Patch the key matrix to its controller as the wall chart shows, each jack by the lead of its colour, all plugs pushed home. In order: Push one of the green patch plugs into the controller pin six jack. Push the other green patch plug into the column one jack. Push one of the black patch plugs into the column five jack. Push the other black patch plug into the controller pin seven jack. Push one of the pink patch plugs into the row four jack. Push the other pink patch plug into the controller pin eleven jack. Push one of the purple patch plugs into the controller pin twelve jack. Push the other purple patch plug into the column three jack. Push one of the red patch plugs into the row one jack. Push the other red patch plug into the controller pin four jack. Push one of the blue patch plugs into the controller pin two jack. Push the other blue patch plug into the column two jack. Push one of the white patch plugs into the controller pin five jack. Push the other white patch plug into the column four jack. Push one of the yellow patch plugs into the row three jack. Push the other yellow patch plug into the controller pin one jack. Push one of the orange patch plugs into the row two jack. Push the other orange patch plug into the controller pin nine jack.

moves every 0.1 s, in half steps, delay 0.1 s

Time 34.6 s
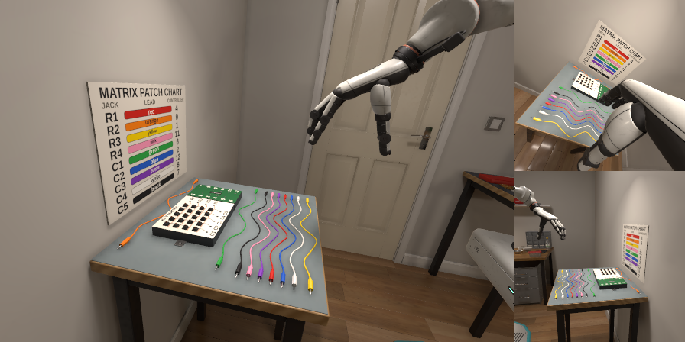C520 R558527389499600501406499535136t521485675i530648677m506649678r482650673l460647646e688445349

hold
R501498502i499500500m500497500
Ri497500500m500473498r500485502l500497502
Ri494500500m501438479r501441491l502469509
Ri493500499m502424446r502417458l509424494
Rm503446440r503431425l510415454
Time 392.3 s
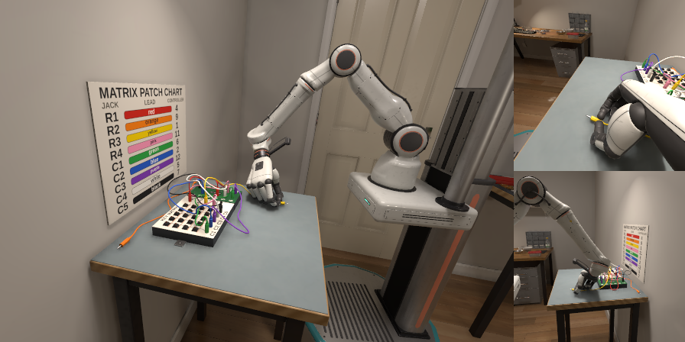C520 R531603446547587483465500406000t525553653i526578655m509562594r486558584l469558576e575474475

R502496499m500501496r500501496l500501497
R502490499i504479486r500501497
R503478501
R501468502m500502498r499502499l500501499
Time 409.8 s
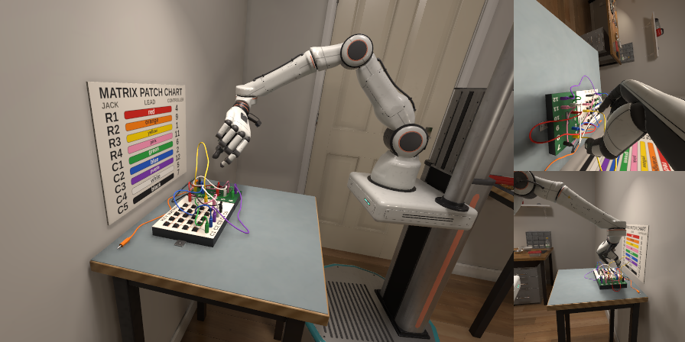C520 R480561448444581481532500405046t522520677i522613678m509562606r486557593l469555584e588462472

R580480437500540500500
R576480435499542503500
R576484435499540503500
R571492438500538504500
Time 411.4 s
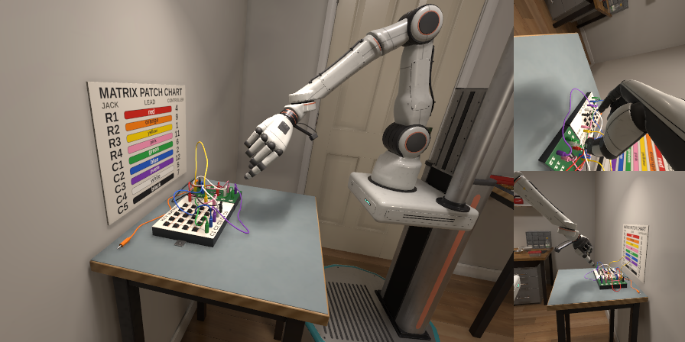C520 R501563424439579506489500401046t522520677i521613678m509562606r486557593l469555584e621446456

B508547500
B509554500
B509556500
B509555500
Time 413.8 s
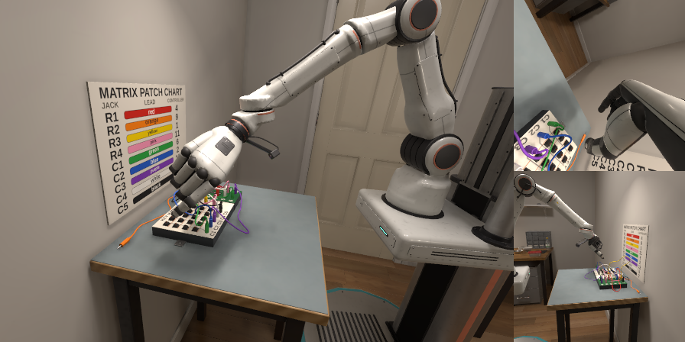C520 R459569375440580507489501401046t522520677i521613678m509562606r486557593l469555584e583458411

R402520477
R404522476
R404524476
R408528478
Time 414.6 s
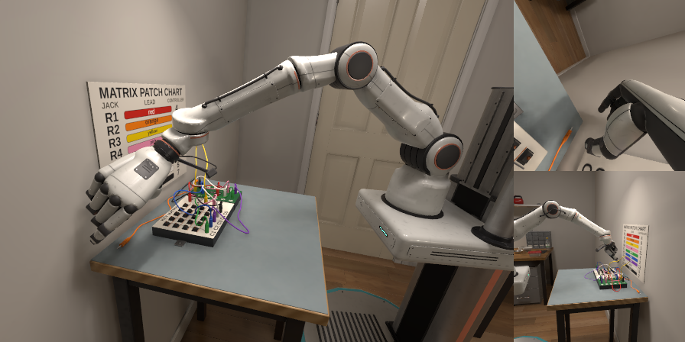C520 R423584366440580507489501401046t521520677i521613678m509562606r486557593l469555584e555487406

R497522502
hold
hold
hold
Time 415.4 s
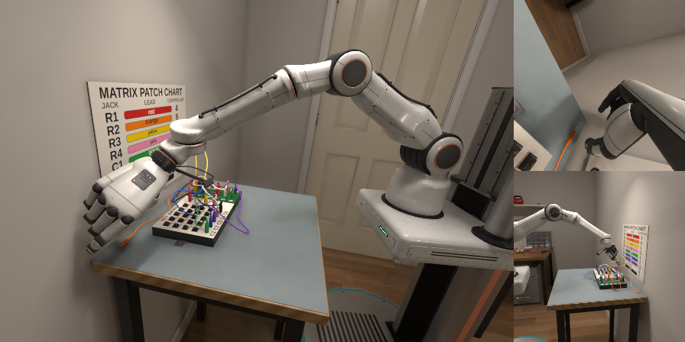C520 R423588366439579507489500401046t521520677i521613678m509562606r486557593l469555584e554489406

R511526516
R514532517
R511532512
R507522508
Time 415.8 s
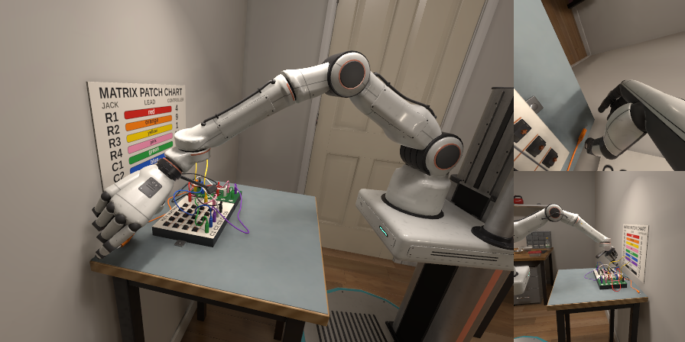C520 R425595369439579507489500401046t521520677i521613678m509562606r486557593l469555584e553490407

R504516503
R501508497
R500500491
R499494489
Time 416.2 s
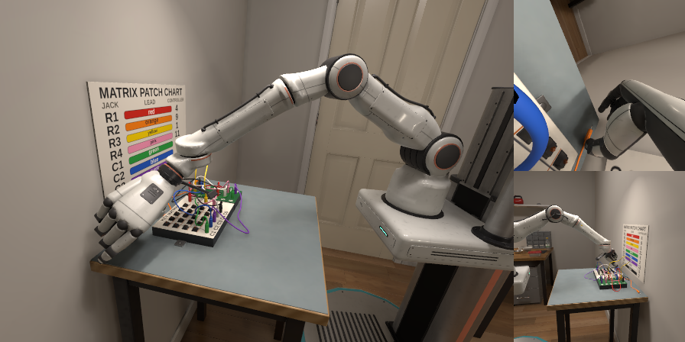C520 R425596368439579507489500401047t520519676i521613678m509562606r486557593l469555584e553491406

R493486488
R486484487
R482492485
R482504485
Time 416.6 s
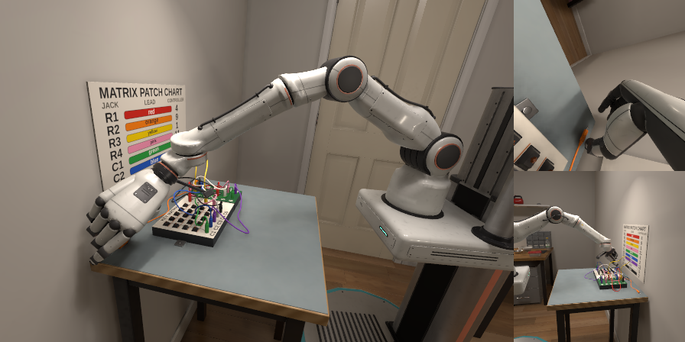C520 R421595365439579507489500401046t521520677i521613678m509562606r486557593l469555584e552493405

R488512491
R499512498
R513508499
R524502498
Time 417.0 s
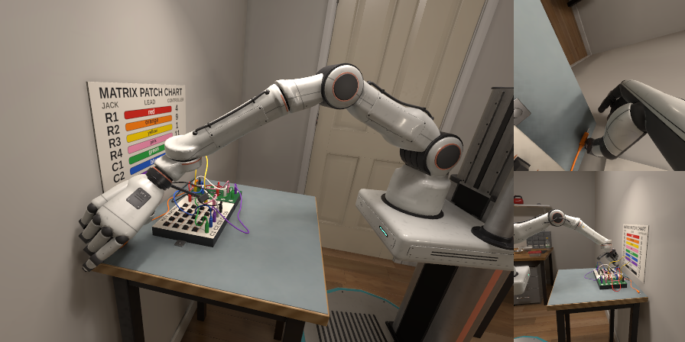C520 R421598364439579507489500401046t521520677i521613678m509562606r486557593l469555584e551496404

R532498496
R537498496
R540498494
R540498494t501500500
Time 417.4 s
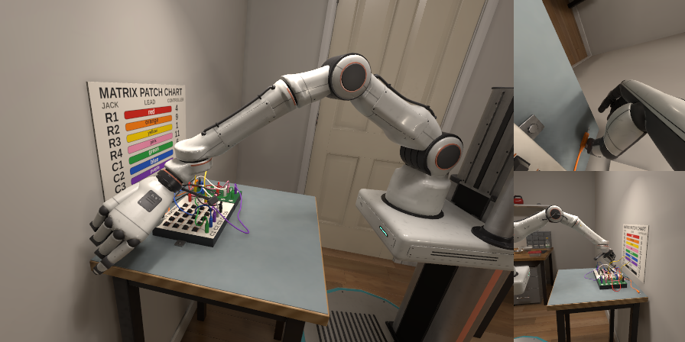C520 R430598362438579507489500401046t521520677i521613678m509562606r486557593l469555584e554489404

R532492496
R524484498
R515464503
R513450507
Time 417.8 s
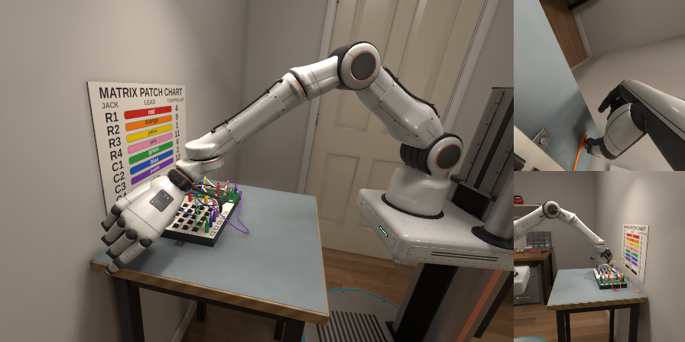C520 R434594361438578507489500401046t522520677i521613678m509562606r486557593l469555584e558483403

R509452509
R507464505
R506482503
hold
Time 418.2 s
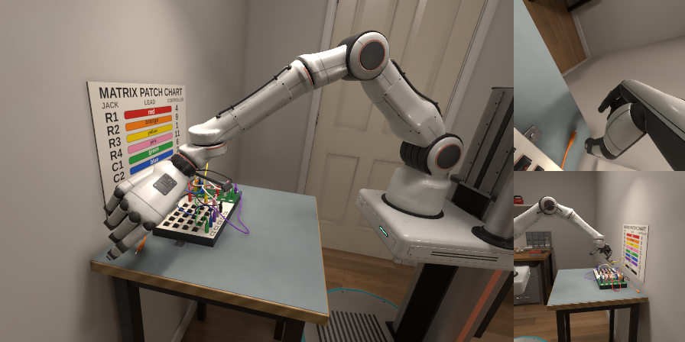C520 R435586362439579507489500401046t522520677i521613678m509562606r486557593l469555584e561479404

hold
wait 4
R502496503
hold
hold
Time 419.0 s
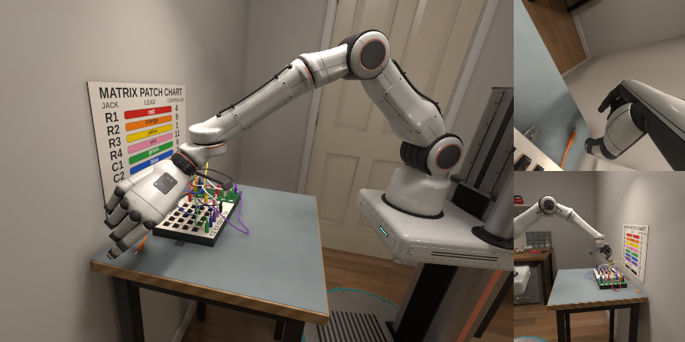C520 R435586363439579507489500401046t522520677i521613678m509562606r486557593l469555584e561479404

hold
R501484502497504499500
R500464504494508497500
R499434507488514495500
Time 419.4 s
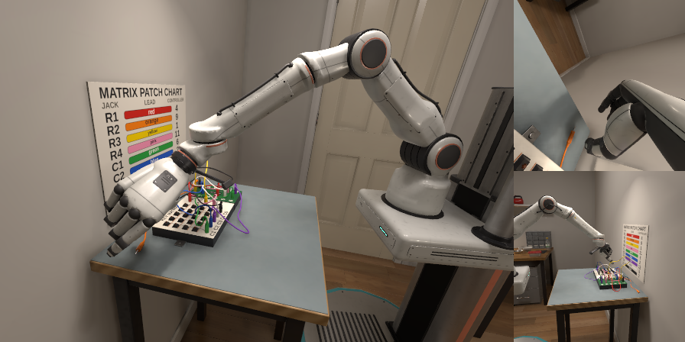C520 R435581363440580507485497401046t522520677i521613678m509562606r486557593l469555584e562477405

R500412512482520492500
R499400514477526488500
R497400515474530487500
R497408515473530485500
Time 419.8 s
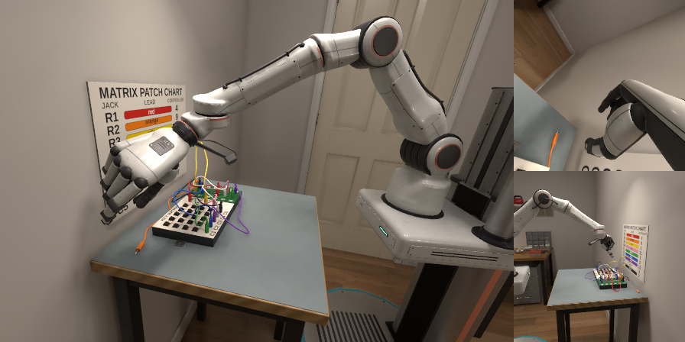C520 R435561366449586503464482408046t522520677i521613678m509562606r486557593l469555584e569469407

R497420515472530483500
R497436515473530481500
R497448515473530481500
R497462515476530481500
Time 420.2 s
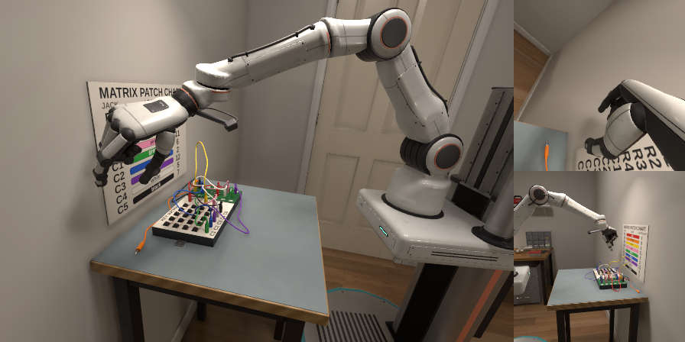C520 R435548368462592495441472424046t522520677i521613678m509562606r486557593l469555584e573466409

R499472514476528481500
R499484514475528480500
R499494514477528479500
R498506513478526478500
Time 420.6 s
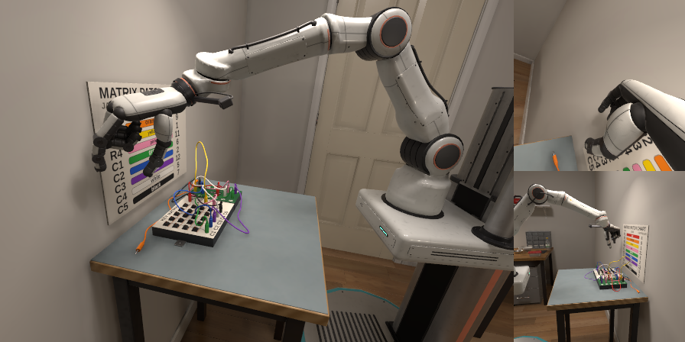C520 R435546370474595486424470441046t522520677i521613678m509562606r486557593l469555584e573466410

R498516513478526478500
R499524514479528475500
R499532514479530475500
R499542514479530475500
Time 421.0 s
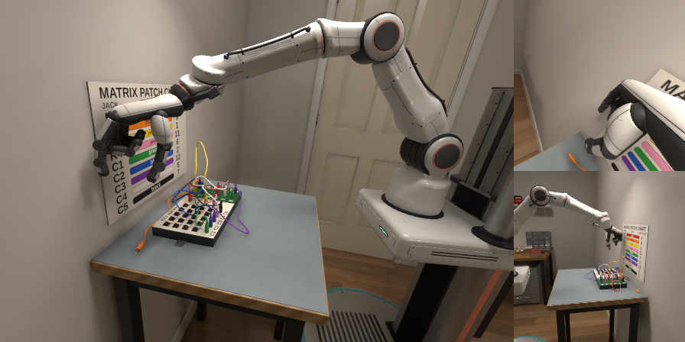C520 R435551372488596474409479464046t522520677i521613678m509562606r486557593l469555584e569469411

R501554513480530472500
R500564512482530471500
R500572512484528475500
R500572509488520482500
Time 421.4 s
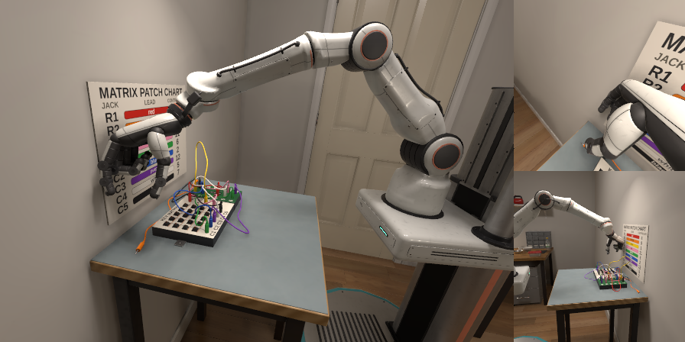C520 R435566374501592461401496487046t522520677i521613678m509562606r486557593l469555584e564475412

R501562506492512490500
R502542503498506497500
R504526503
R503510501
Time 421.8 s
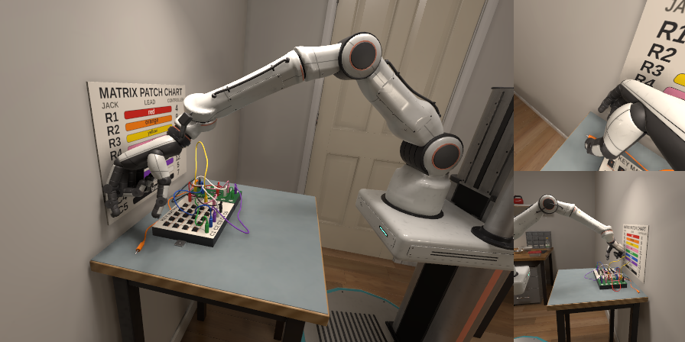C520 R435576375503591458400500493046t522520677i521613678m509562606r486557593l469555584e560479412

hold
hold
hold
R503504501t500503496i500494490
R503512501t501508488i502489480
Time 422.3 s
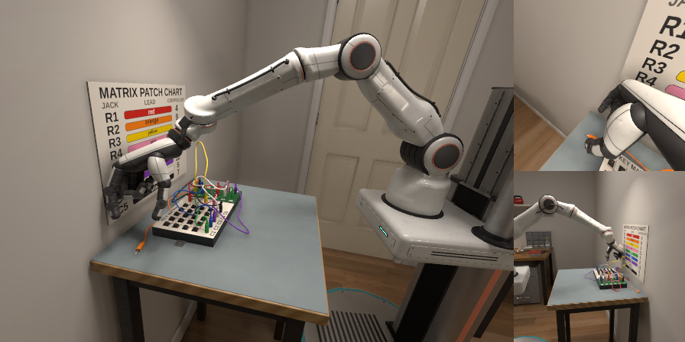C520 R435578375503591458400500493041t522522674i522607672m509562606r486557593l469555584e560479412

R503520501t502511479i502490481
R501524502t500505486i501493489
R497528504t500502491i500494497
R497530504t500506497i500495500
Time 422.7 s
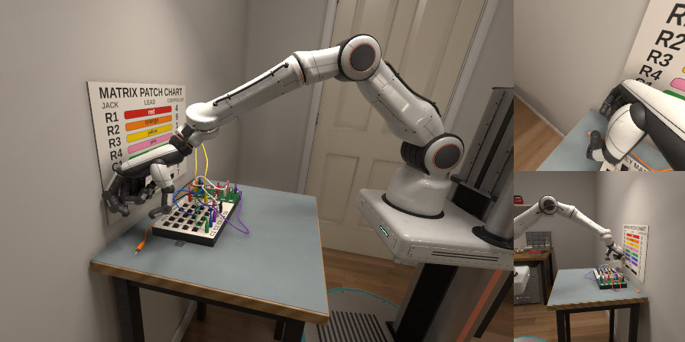C520 R435582374502591459400499493026t523531657i524594656m509562606r486557593l469555584e559480412

R499528503t502511497i501496500
R501526502t501510499i500495500
R504524503499498498500t501507499i500496500
R504524503t500499499i500498499
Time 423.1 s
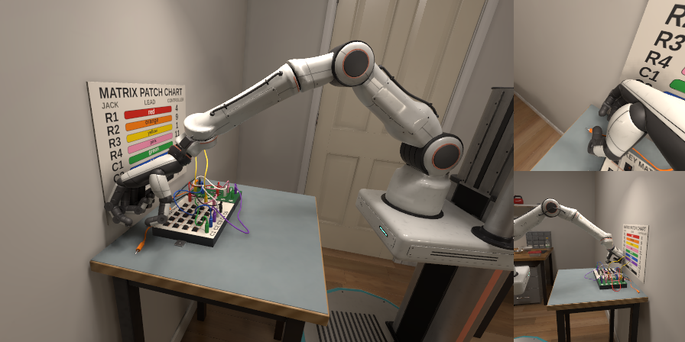C520 R435589375503591458400500492012t524542655i525589657m509562606r486557593l469555584e557484412

R503526501t501506497i502491496m500500497r500500497l501501498
R503526501t500501500i500499500m500501500r500500501l501500501
R503524501t500504501m500500501r500500501
R503526501t500504500i500498500m500500501r500500501l500500501
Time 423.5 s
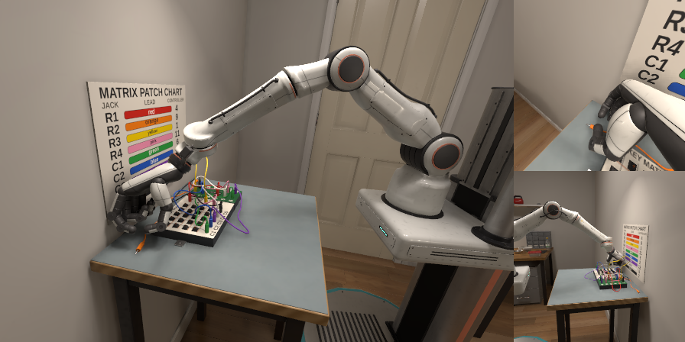C520 R435595375504591458400500492008t524545654i525586656m509562605r486557594l470555585e555487412

R503526501t501511496i502488495m500500496r500500496l500501497
R503524501t500501500i500499500m500501500r499500500l500501500
R503522501t500497502i499506502m500500502r500500501l500500501
R503518501
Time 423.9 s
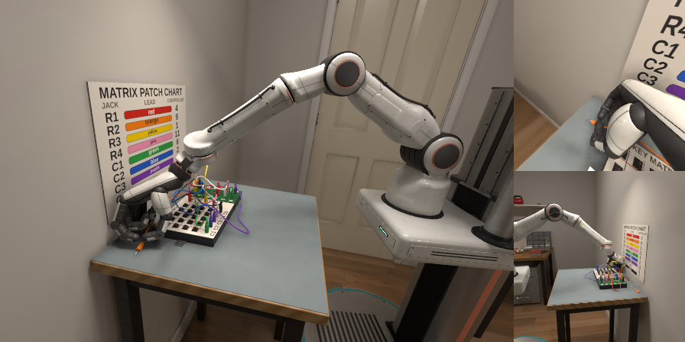C520 R435601375504591458400500492002t525549653i526584655m509562605r486557593l470556584e553490412

R501512502r500500501
R503510501
hold
hold
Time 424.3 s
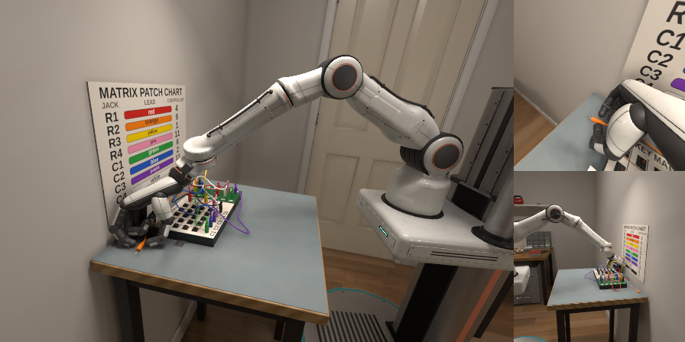C520 R435603375504591458400500492006t525547654i525587656m509562606r486557594l469556585e552491412

R503500501500500500500t500504501i500498501
Rt499506501i500496501
Ri500496500
Ri500495500
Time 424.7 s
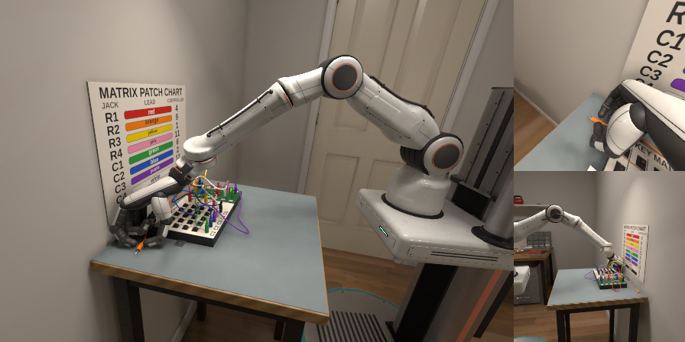C520 R435603375504591458400500491000t525552655i525584657m509562605r486557594l469556585e552491412

Rt500502500i501495500
Rt500502500i501495500
Rt500503500i501495500
Rt500503498i500496498m500500499r500500499l501500499
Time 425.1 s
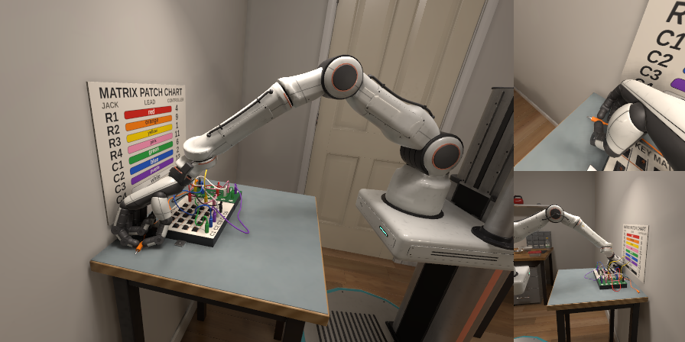C520 R435603375504591458400500491000t525553655i526579657m509561605r486557594l469556585e552491412

Rt501512493i502488492m500500496r500500496l501500497
Ri502489493m500499495l501500496
Rt501510495i502490495m500500495r500500496
Rm500500496r500500496l500501496
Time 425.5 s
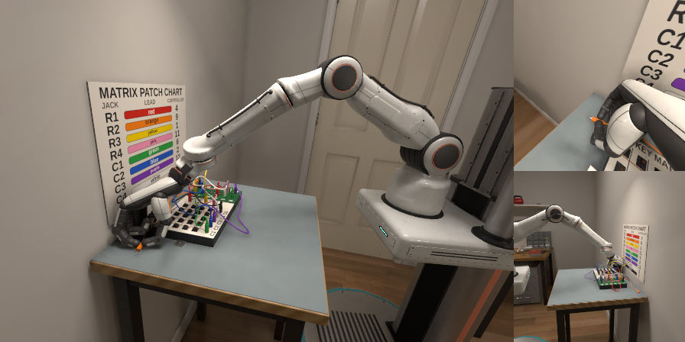C520 R435603375504591458400501491000t525554654i526578656m509561600r486558591l470556581e552491412

R503498501t501511495i502490495m500501496r500500496
R503494501t501512495i502489495m500501497r500500496l500501497
R503490501
R503478501t501513494i502488494m500500498r500501496
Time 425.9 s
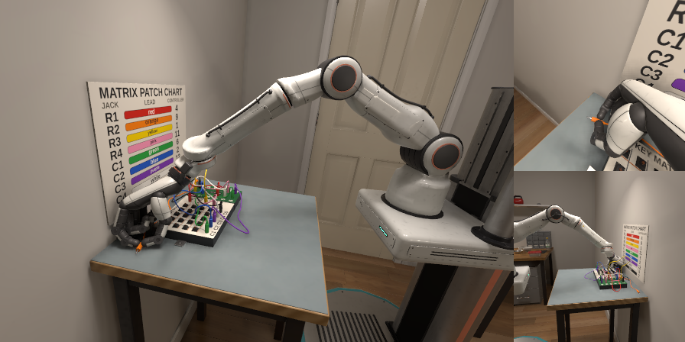C520 R435603375505591458400501491000t525554654i526578656m509562596r486559588l469557578e552491412

R503466501t501514493i502487493r500500496l501501499
R500464500t502515492i503486492m500500498r500501497
R501472502t502514493i503487493m500501497r500501497l500501498
R503484501t502511495i502489495m500501496r500501496l500501497
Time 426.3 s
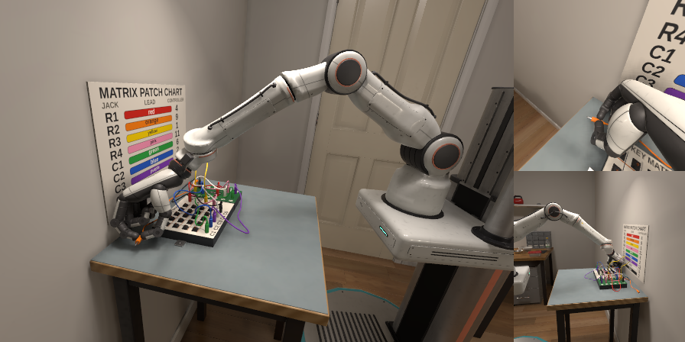C520 R435596375504591458400500492000t525554654i528578657m509563593r486560583l469558575e554487412

Rl500501497
Rm500501497r499501497
Rt502512494
hold
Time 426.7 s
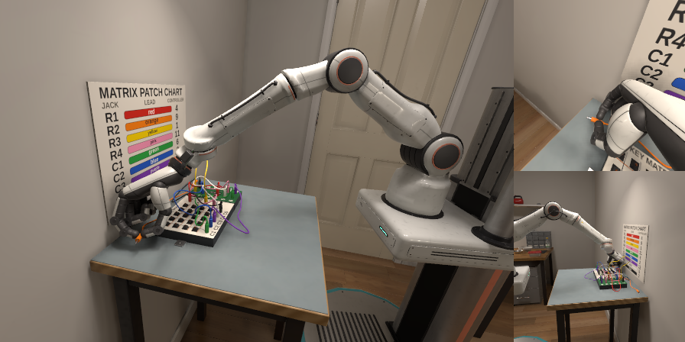C520 R435596375504591458400500492000t525554655i527578657m509564589r485561580l469559573e555487412

hold
hold
R503486501
R505470502499498503500
R510446501493492513500
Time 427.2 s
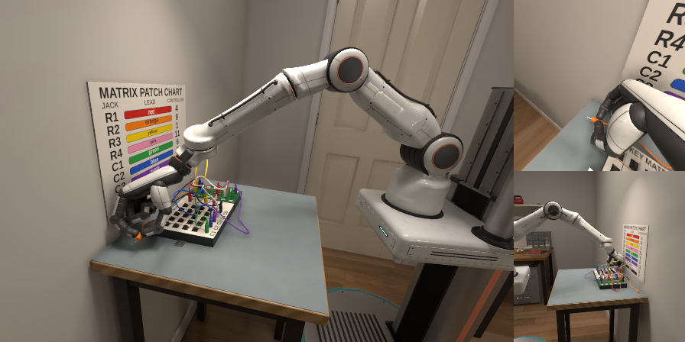C520 R436593374503591458400499491000t525554655i527578657m509564589r485561580l469559573e556485412

R513430499488486523500
R512410498485484531500t502513493i501489493r500501499l500500499
R510400492487484535500t503516492i502486492
R505396488490488540500t503518490i502484490
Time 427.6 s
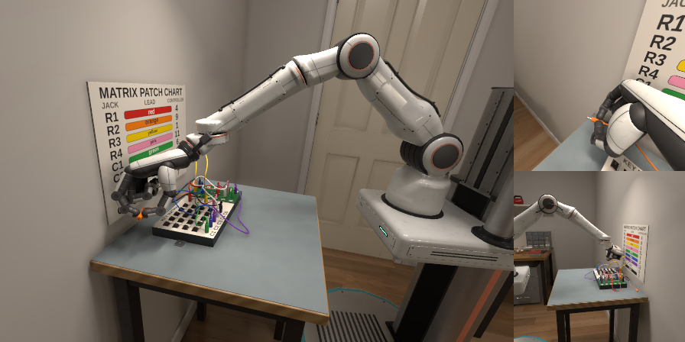C520 R437575373489586450405477481000t525554655i528578657m509564589r485561580l468559572e563476415

R502396483490492544500t503521489i502482489
R500396479494496547500t504523487i500479486
R498398476498500549500t505525485i498478485
R499398473503504551500
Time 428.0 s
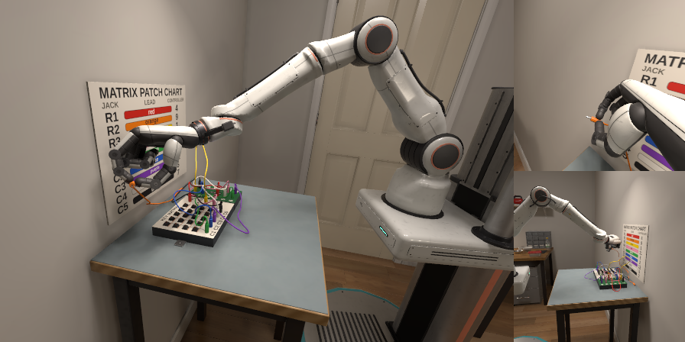C520 R435551368461575447420444480000t523555655i526578657m509564589r485561579l468559572e571467414

R499400473507508549500t507525485
R500400470509514550500
R500400470511520549500
R507402464514524545500
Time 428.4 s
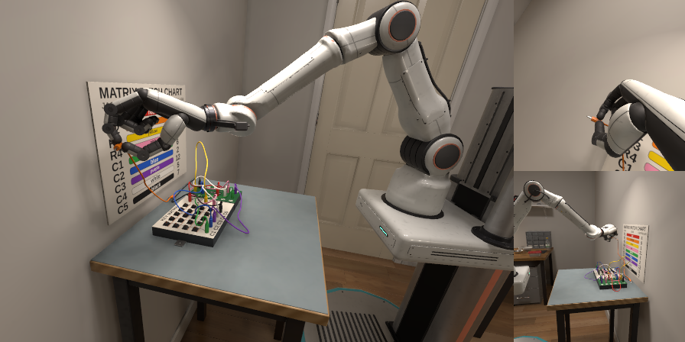C520 R433526362427556461446418482000t523555655i526578657m509564589r485561579l468559572e579461409

R516406459519526542500
R532418455522530536500
R550432454523532529500
R570450457525532520500
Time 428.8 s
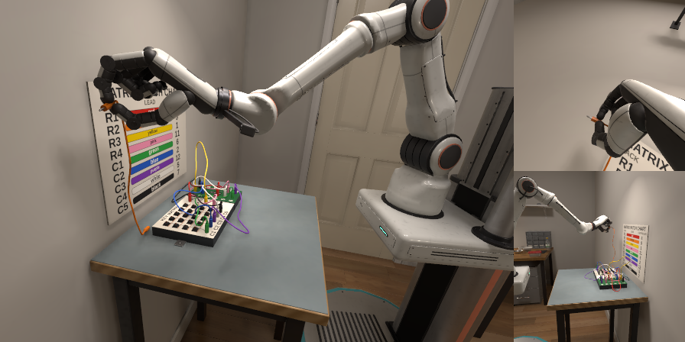C520 R440508354409541487463410478000t523555655i527578657m509564589r485561579l468559572e590455402

R587466463527534512500
R598484470531536503500
R604494476535536497500
R606496484535536489500
